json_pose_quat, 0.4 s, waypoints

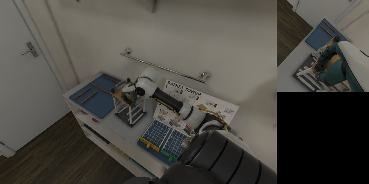R 445 -364 253, 0 -1 -100, 95 30 -1, 28, tips 14 25 125, 23 68 125, 6 68 125, -10 40 57, -22 41 52. Base. Head -43 43. Camera 50 -63 786, 54 -50 -68, -68 -73 0
{"arm": {"position": [0.445, -0.364, 0.253], "rotation": [0.000, 0.591, 0.806, -0.004], "gripper": 0.028, "thumb": [0.014, 0.025, 0.125], "index": [0.023, 0.068, 0.125], "middle": [0.006, 0.068, 0.125], "ring": [-0.010, 0.040, 0.057], "little": [-0.022, 0.041, 0.052]}, "base": [0.000, 0.000, 0.000], "head": [-0.751, 0.750]}

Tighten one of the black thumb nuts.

{"arm": {"position": [0.446, -0.363, 0.254], "rotation": [0.000, 0.259, 0.966, 0.000], "gripper": 0.017, "thumb": [0.015, 0.031, 0.125], "index": [0.023, 0.063, 0.125], "middle": [0.006, 0.063, 0.125], "ring": [-0.010, 0.040, 0.066], "little": [-0.021, 0.039, 0.059]}, "head": [-0.749, 0.748]}
